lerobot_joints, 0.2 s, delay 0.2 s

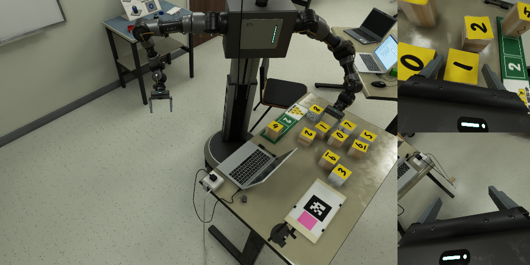R joints -55 88 -37 109 53 -9 -109, 272 -564 200, 77 4 -64, 5 -100 0, 110. L joints -22 57 -6 82 -42 19 -165, 323 472 93, 44 -58 -69, -79 -61 0, 91. Torso joints 921. Base. Camera 1428 -369 1259, -67 2 -74, 3 100 0
{"right_j1.pos": -55.3, "right_j2.pos": 88.2, "right_j3.pos": -36.6, "right_j4.pos": 109.1, "right_j5.pos": 52.7, "right_j6.pos": -9.2, "right_j7.pos": -108.7, "right_grip.pos": 100, "left_j1.pos": -22.5, "left_j2.pos": 57.1, "left_j3.pos": -6.1, "left_j4.pos": 81.9, "left_j5.pos": -42.1, "left_j6.pos": 19.2, "left_j7.pos": -164.6, "left_grip.pos": 82, "t1.pos": 920.6, "forward.pos": 0.0, "left.pos": 0.0, "turn_left.pos": 0.0}

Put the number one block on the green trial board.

{"right_j1.pos": -55.3, "right_j2.pos": 88.1, "right_j3.pos": -36.6, "right_j4.pos": 109.1, "right_j5.pos": 52.6, "right_j6.pos": -9.2, "right_j7.pos": -108.7, "right_grip.pos": 100, "left_j1.pos": -13.6, "left_j2.pos": 56.2, "left_j3.pos": -20.8, "left_j4.pos": 76.5, "left_j5.pos": -34.6, "left_j6.pos": 20.5, "left_j7.pos": -163.6, "left_grip.pos": 83, "t1.pos": 921.2, "forward.pos": 0.0, "left.pos": 0.0, "turn_left.pos": 0.0}
